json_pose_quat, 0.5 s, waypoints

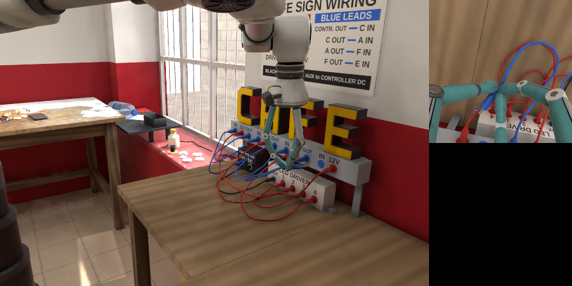R 604 -307 150, 4 0 -100, 31 95 1, 0, tips 0 -10 199, 2 2 199, -5 4 197. Base. Camera 53 -809 433, 54 78 -30, 82 -57 0
{"arm": {"position": [0.604, -0.307, 0.150], "rotation": [0.020, 0.156, 0.988, 0.001], "gripper": 0.000, "thumb": [0.000, -0.010, 0.199], "index": [0.002, 0.002, 0.199], "middle": [-0.005, 0.004, 0.197]}, "base": [0.000, 0.000, 0.000]}

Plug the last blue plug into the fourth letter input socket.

{"arm": {"position": [0.656, -0.304, 0.139], "rotation": [0.026, -0.020, 0.999, -0.001], "gripper": 0.004, "thumb": [0.000, 0.003, 0.194], "index": [-0.015, -0.008, 0.191], "middle": [0.006, -0.004, 0.193]}}
